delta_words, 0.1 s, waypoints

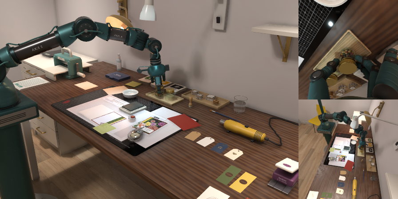R 58 557 1463, 14 99 3, 0 -3 100, 40, tips 0 -33 145, 35 99 132, 12 26 147, -12 25 147, -35 101 131. Camera 607, 0 39 92, 100 0 0

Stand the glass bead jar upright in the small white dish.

R right 0 close 16t500512497i500500500m500491497r500491497l500498502
